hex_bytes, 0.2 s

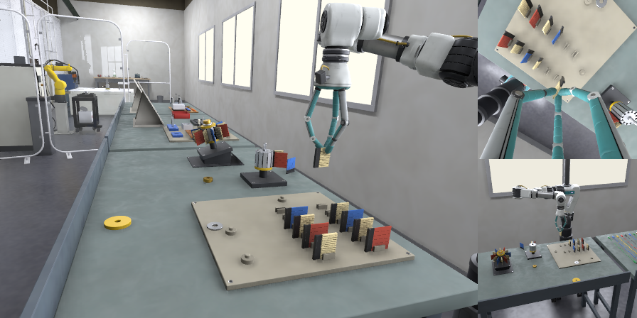R 220 170 782, 0 100 0, -43 0 90, 1, tips 0 -8 199, 4 4 199, -4 4 199. Base. Camera 1179, 1 25 97, 100 -4 0

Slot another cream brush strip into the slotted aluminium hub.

7AEABD7BB80A8115D4E81800800800800800800800800800800800800
